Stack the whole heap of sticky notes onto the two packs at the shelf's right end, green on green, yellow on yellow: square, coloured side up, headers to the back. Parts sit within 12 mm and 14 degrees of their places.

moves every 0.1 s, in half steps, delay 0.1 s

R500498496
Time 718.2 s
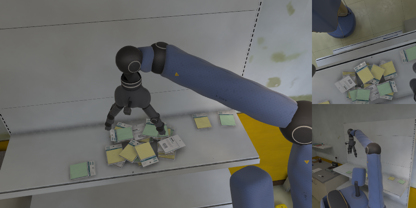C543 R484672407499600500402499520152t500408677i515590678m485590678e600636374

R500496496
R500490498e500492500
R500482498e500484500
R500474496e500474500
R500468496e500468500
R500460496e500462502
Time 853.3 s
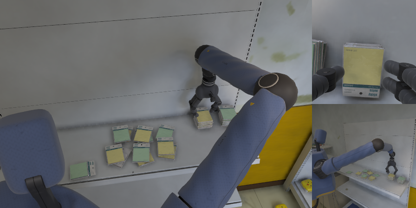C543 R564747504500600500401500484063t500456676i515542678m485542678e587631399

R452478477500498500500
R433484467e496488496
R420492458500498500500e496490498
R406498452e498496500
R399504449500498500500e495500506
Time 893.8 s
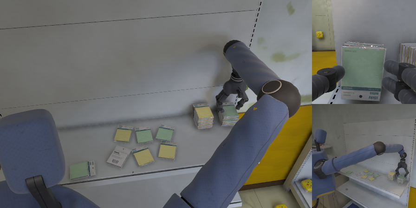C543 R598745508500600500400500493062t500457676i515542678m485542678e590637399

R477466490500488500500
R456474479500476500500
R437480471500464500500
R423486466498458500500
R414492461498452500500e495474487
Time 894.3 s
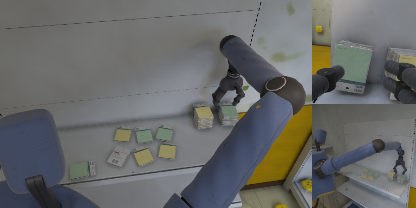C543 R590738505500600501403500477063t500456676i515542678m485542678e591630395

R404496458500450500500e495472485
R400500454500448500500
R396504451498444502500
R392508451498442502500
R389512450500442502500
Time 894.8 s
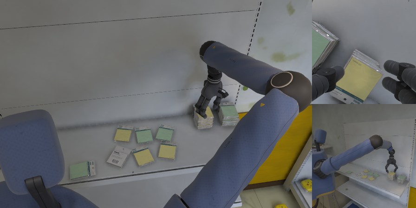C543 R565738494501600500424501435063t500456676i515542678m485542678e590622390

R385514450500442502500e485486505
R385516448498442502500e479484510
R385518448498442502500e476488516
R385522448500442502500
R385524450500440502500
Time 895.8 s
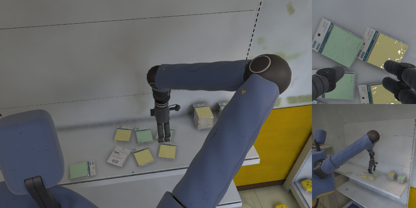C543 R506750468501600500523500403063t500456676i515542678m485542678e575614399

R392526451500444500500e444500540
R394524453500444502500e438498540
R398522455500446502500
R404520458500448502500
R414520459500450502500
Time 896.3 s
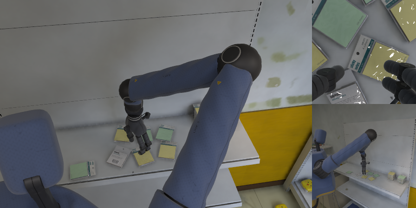C543 R477757456500600501569501428063t500456676i515542678m485542678e558613410

R419516464500454502500
R433514469500462500500e447502525
R446512474498470500500e456500520
R467512485498482502500
R486514495500494502500
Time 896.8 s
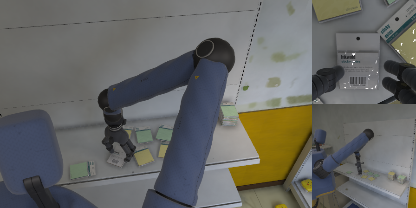C543 R458762448500600500591500459063t500456676i515542678m485542678e542613417

R498516500
R500512500
R498506500
hold
Rt500500501
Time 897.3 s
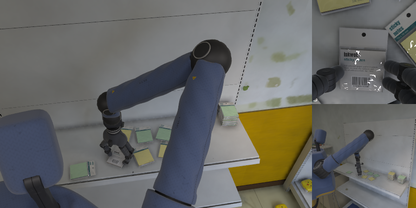C543 R457766447499600500592501462063t500456676i515542678m485542678e542615419

hold
hold
hold
R496500498t500508500i500492500m500491500
Rt500512500i500488500m500488500
Rt500512500i500501500m500500499
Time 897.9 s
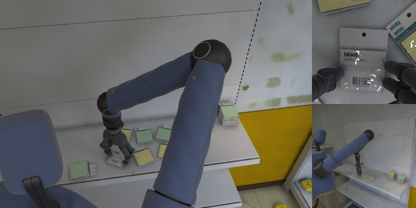C543 R456765447499600500592501462060t500458677i515540678m485541678e542615419

Rt500504499i500497499m500496499
Rt500507497i500495498m500494498
Rt500509496i500490498m500490498
hold
Rt500510498
hold
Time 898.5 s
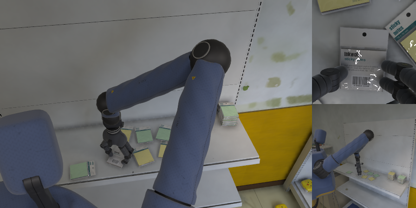C543 R457765447500600500592500462052t500462676i515537677m485537678e541615419

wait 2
R496498500
R496494500
R496488498
R498480498
R498472498
R508468503500508500500
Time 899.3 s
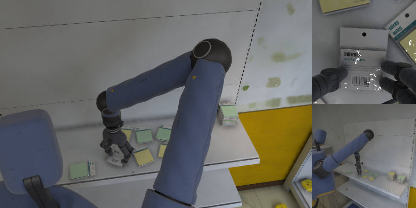C543 R457763447499600500592501462052t500462676i515537678m485537678e542614418

R527468513500524500500
R550470525500540500500e547492475
R569470533500550500500
R580470538500558498500
R586472543498564498500
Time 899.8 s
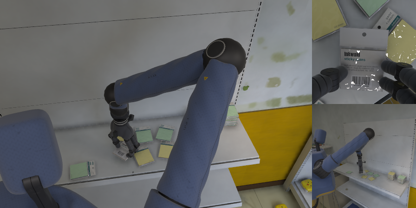C543 R467755452499600501579501439052t500462676i515537678m485537678e552611411

R592472548500568498500
R598472548500570498500e566510463
R603474551500572498500e562508462
R605474551500572498500e558512466
R607474553500574498500e553516471
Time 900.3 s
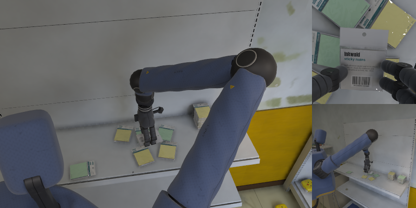C543 R493749465499600500528500404052t500462676i515537678m485537678e569613402

R607478553500574498500e549520475
R609478553500574498500e542522478
R607480553500574498500e538522482
R605482553500572498500
R605484553500572498500
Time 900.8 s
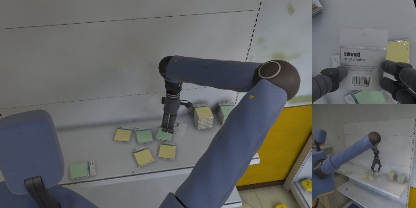C543 R523743479499600500460499408052t500462676i515537678m485537678e582617394

R599486550500570496500
R596490548500568496500e516526502
R588492545502566498500e511526507
R582494541502562498500e511528509
R571498535500554498500e507528513
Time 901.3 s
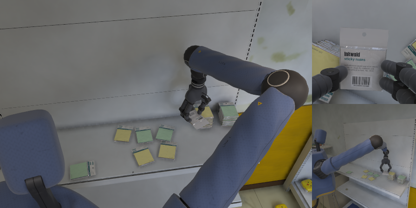C543 R551741492499600499413499451052t500462676i515537678m485537678e589624393

R557502528500544498500
R538506520500530496500
R515508508502514496500
R498508500
R494506497
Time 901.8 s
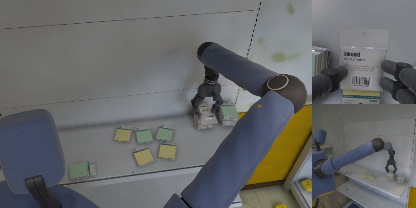C543 R565742499500600499401500484052t500462676i515537678m485537678e590629394

hold
R496500500500500500500
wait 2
R496498498i500492499m500492499
R496496498t500503499i500499500m500499500
R496494496502502500500t500489501i500512501m500512501
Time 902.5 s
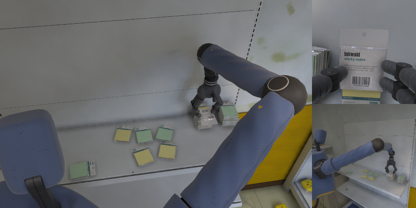C543 R565744499500600500401500484052t500462676i515537678m485537678e591630394

R499494494504504500500t500479500i500521500m500521500
R501492488510508503500t500479500i500520500m500520500
R502492484517512506500
R504494478523514506500
R504496476525514507500
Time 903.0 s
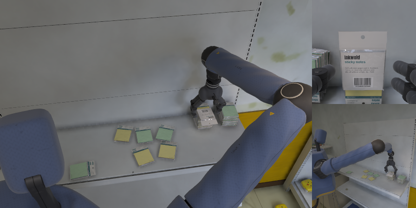C543 R566743496498600509400499491094t500441677i515558678m485558678e597631387

R502498480529514507500
R500504484531512507500e564534422
R497508488530506505500
R497510492526502505500
R496510496520500504500
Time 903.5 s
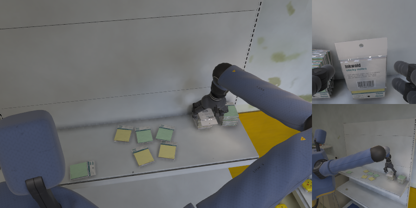C543 R567744493496594535400495500096t500440677i515558678m485558678e613637368

R496510496512500503500
R496510498
R496508500
R496504500502500500500
hold
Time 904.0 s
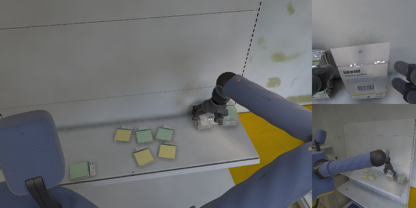C543 R567747493494591541400493500096t500440677i515558678m485558678e618643363

hold
hold
hold
Rt500504500i500497500m500503500
hold
Rt500504500i500497500m500503500
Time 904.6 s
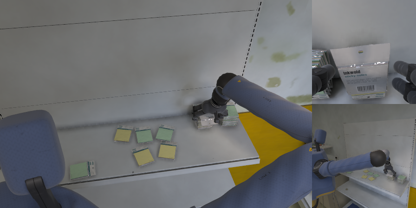C543 R567747493494591542400493500094t500442677i515557678m485560678e619643362

Rt500504500i500497500m500503500
Ri500497500m500503500
Rt500503500i500497500m500503500
Rt500503500i500497500m500503500
Rt500503500i500497500
Rt500503500i500497500m500502500
Rt500504500i500497500
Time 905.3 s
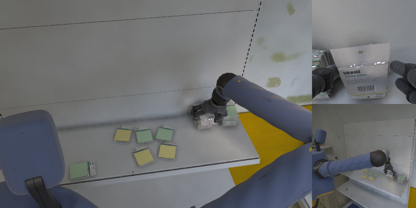C543 R567747493494591542400493500087t500449677i515551678m485565678e619643362

Ri500497500
R496496498t500504500i500497500
Ri500497500
Rt500503500i500497500
R498496498
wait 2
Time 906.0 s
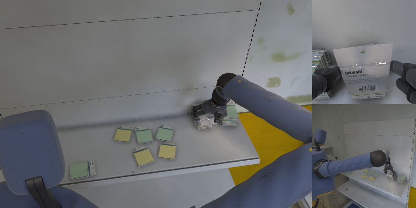C543 R567747493494591542400493500082t500453677i515549678m485566678e619643362

R496496498
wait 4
R496494500
R496490500
R496480500
R496472502
R496460504
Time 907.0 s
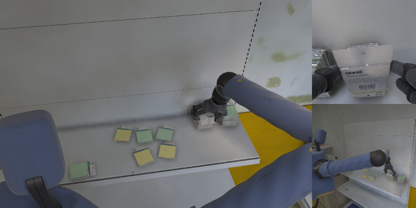C543 R567745493494591542400493500082t500453677i515549678m485566678e619642361

R495450506e492480501
R495442506498500500500e488472503
R495440508494500497500e481468512
R495448508482500496500e464462539
R497456512472500495500e445454565
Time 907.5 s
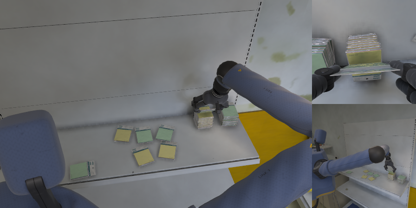C543 R567733494494591540400494500082t500453677i515549678m485566678e616635362

R495470514460500494500e422452593
R495482514455500491500e404458611
R493492513459500492500e400468608
R495498510465500492500e404470593
R498498502478500496500e436480560
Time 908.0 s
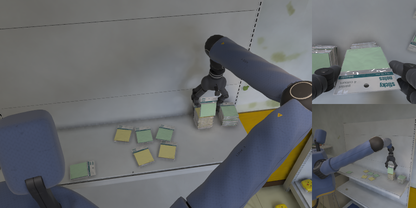C543 R567727497498600509400498501082t500453677i515549678m485566678e596624384

hold
R501496494498502498500
R498498496
hold
hold
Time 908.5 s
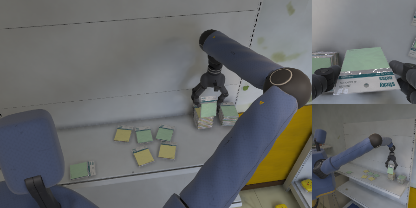C543 R567727497500600500400500501082t500453677i515549678m485566678e588620390

hold
hold
R496498498
hold
hold
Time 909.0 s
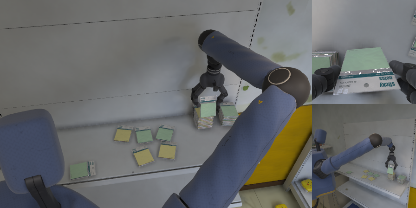C543 R566727498500600500400500501082t500453677i515549678m485566678e588620391

hold
hold
R522500504
R551502509500504500500
R573506514500506500500
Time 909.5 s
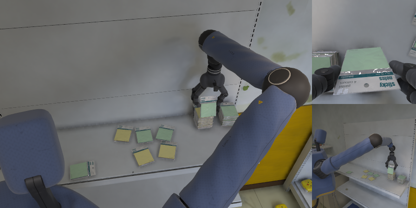C543 R568727498500600500400500501082t500453677i515549678m485566678e588621391

R583508517500506500500
R587510517502506500500
R585510517502506498500e498522518
R575510516500504498500
R557508516500504498500
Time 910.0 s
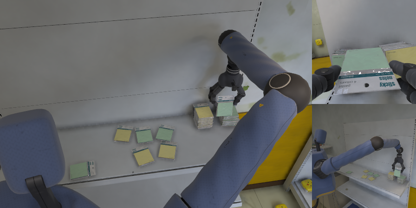C543 R591731502499600500400499507082t500453677i515549678m485566678e590626393

R530512517
R508514523
R495516526
R493514525
R493518525
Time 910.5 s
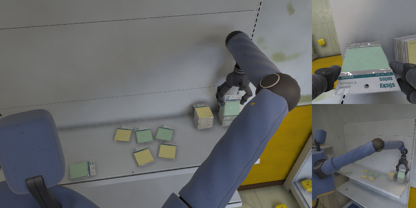C543 R599735508499600499400499509082t500453677i515549678m485566678e587631399

R493522525
R496524522
R496526518
R495526514
R495524512
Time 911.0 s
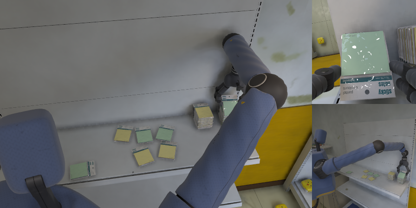C543 R599742515499600499400499509082t500453677i515549678m485566678e583636406

R495524506
R496524502
R496518500
R496514498
hold
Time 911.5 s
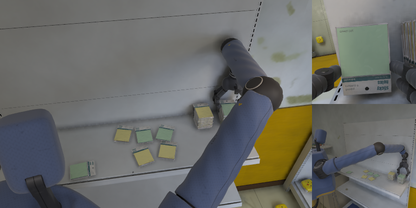C543 R598749517500600499400500509082t500453677i515549678m485566678e582641408

hold
hold
R496498498
hold
R498498496
hold
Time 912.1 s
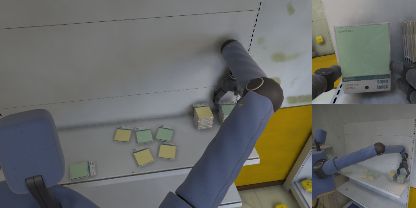C543 R599750517500600500400500509082t500453677i515549678m485566678e583642408

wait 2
Rt500501500i500498500
Rt500501500i500499500
R496496498t500498500i500502500m500501500
Rm500499500
R496492498t500499500i500501500m500497500
R496486498t500499500i500501500m500495500
R496476498t500494500i500503500m500494500e485494509
R496466498m500494500
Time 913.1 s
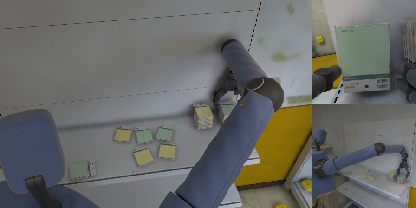C543 R599749517500600500400500509083t500451677i515551678m485564678e583641408

R496458498m500494500
R496456498m500494500
R485460492
R463466484500502500500m500497500
R442472476500504498500
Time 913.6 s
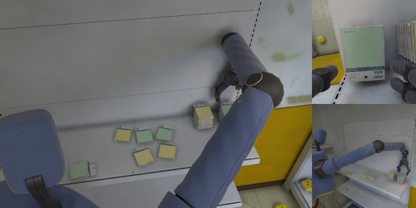C543 R598740517500600500400500509086t500446677i515553678m485555678e581635407

R425480468
R411484465500504500500
R404492460500506502500e510488485
R396498457498506502500
R390502456498506502500
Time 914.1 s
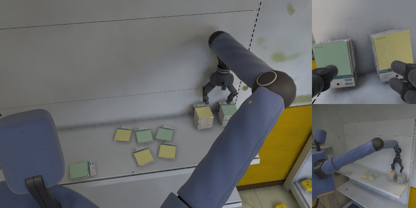C543 R578735509501600501401501513085t500446677i515553678m485554678e585629399

R386508456498506502500
R386514454500506502500
R388518454500506500500e497506506
R388522454498506502500e489502513
R386526456498506502500e474488517
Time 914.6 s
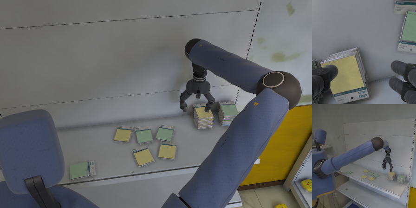C543 R549738498502600501402501519085t500446677i515553678m485554678e587627397

R392532457498506502500e476492518
R398536459500504502500e482508522
R409538463500504502500e487522525
R423538466498504502500
R434536473500504502500
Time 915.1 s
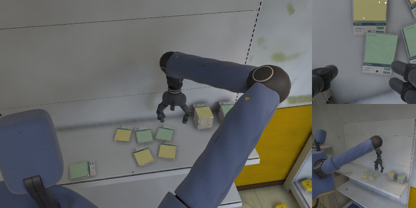C543 R522747487501600500403501523085t500445677i515553678m485554678e581626402

R451530483
R477526490
R492516495
hold
hold
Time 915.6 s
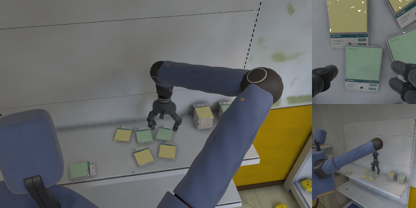C543 R512755484501600500403501525085t500445677i515553678m485554678e579631406

hold
R496510500t500504500i500496500m500496500
R496520500t500511500i500489500m500488500
R498528498t500503500i500497500m500498500
R498528498t500502500i500498500m500498500e497516510
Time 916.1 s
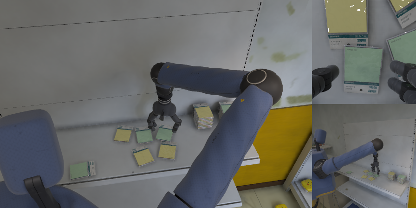C543 R512758484501600500403501525077t500450677i515549678m485549678e579633407

R498524498t500501500i500499500m500499500
R496518498t500506499i500495499m500495499
R496514498t500503500i500497500m500497500
R496512498t500502500i500498500m500498500
Rt500506500i500495500m500495500
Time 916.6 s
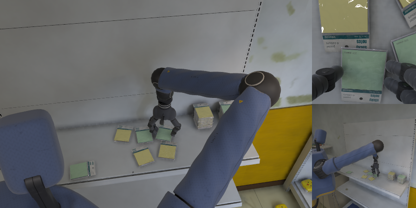C543 R513765484501600500403501525066t500455676i515544678m485544678e579636408

Rt500502500i500499500m500498500
Rt500505500i500497500m500497500
hold
Rt500505499i500495499m500496499
Rt500505499i500495500
R498502500t500505499i500495500m500496500
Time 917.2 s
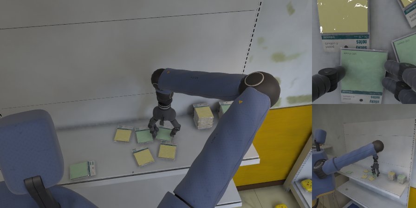C543 R513765484501600500403501525059t500460676i515541678m485541678e579637409

Rt500505500i500495500m500496500
R498502498t500505500i500494500m500495500
Rt500506499i500494499
R496502498t500506499i500494499m500495500
R496500498t500507498i500494499
R496496498
R496492498t500509498i500494499m500494499
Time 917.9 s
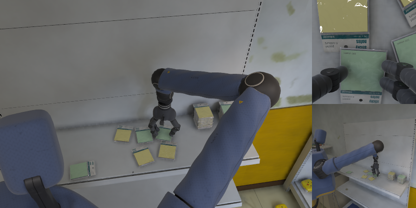C543 R513765484500600500403500525052t500463676i515538677m485537678e580637409

R496484498
R496476498
R496468498
R496462498
R498458500
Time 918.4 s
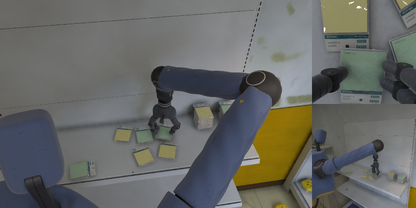C543 R512761484501600500403500525052t500463676i515538678m485538678e580635407

R498456500e493476493
R502454498
R521454496498498500500
R543454494498496500500
R565456493500494500500
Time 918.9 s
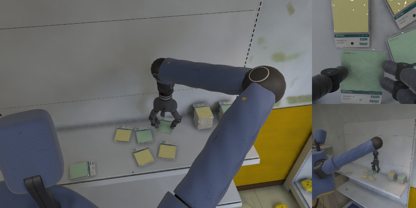C543 R514750483501600500403501525052t500463676i515538678m485538678e580628403

R581458492500494500500e535480455
R593462494500492500500e535482453
R599466494500490498500e537488454
R603474495500490498500e537494456
R605480497500490500500e534498459
